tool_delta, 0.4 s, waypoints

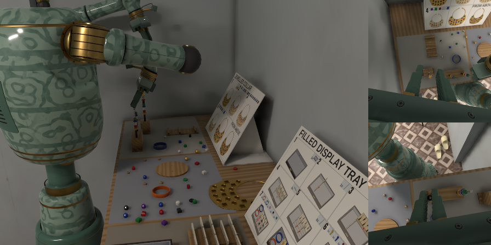R -219 393 1408, -49 87 -8, -17 0 99, 10. L -160 183 1644, 38 92 -10, -24 0 -97, 26. Base. Camera 591, -1 32 95, 100 4 0

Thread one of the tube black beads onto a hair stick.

R491500518500500500498 L500500500 B500500500
